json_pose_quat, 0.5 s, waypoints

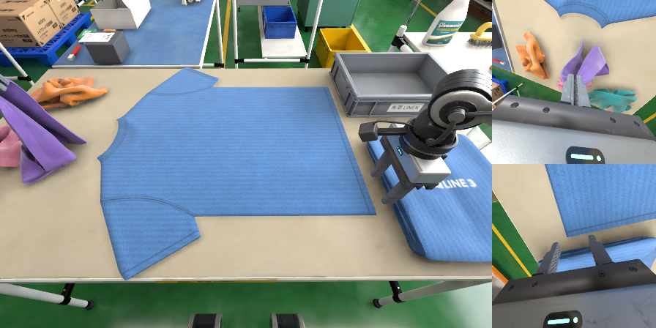R 358 -279 91, 0 0 -100, 100 0 0, 54. L 506 484 230, 30 13 -95, -96 2 -30, 4. Base. Head 0 53. Camera 114 0 484, 60 0 -80, 0 -100 0
{"right": {"position": [0.358, -0.279, 0.091], "rotation": [0.002, -0.706, -0.709, 0.001], "gripper": 0.054}, "left": {"position": [0.506, 0.484, 0.230], "rotation": [0.152, -0.698, 0.698, -0.060], "gripper": 0.004}, "base": [0.000, 0.000, 0.000], "head": [0.001, 0.922]}

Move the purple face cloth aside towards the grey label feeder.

{"left": {"position": [0.611, 0.485, 0.094], "rotation": [0.282, -0.673, 0.675, -0.112], "gripper": 0.001}}
